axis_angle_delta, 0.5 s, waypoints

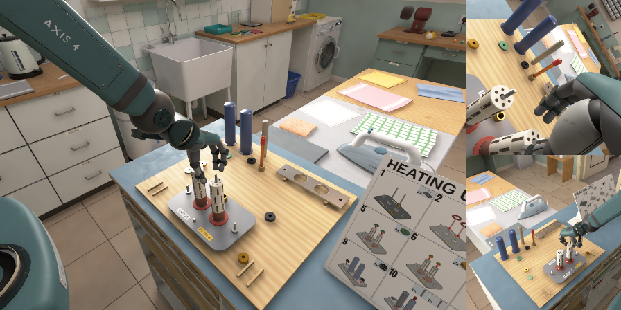R 492 -6 184, 3 -16 -99, 98 19 0, 41, tips 15 18 124, 24 74 126, 6 75 125. Base. Camera 204 -392 592, 55 58 -60, 72 -69 -2

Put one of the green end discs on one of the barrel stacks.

position: 0.9 11.5 0.0; rotation: 0.27 0.09 0.96 10.7; gripper: 4.1; thumb: 0.0 0.0 0.0; index: 0.0 0.1 0.0; middle: 0.0 0.0 0.0
